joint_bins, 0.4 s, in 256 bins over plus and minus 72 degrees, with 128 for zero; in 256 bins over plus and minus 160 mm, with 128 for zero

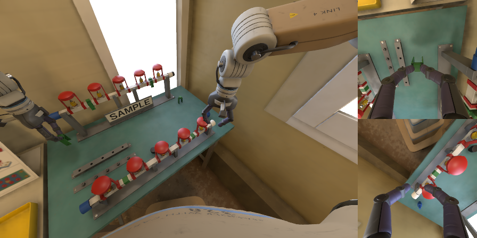R joints 122 23 -116 107 -69 24 107, 379 -198 213, 0 0 -100, 44 90 0, 30, tips 0 -23 146, 0 23 146. L joints 117 45 -126 80 -77 21 -35, 432 429 180, 0 0 -100, 92 40 0, 10, tips 0 13 146, 0 -14 146. Torso joints 539. Base. Camera 96 -8 585, 65 -10 -75, -15 -99 0

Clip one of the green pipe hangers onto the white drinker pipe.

128 128 128 128 128 128 128 60 128 128 128 128 128 128 128 128 128 128 128 128 128 0 128 128 128 128 128 128 128 145 102 145
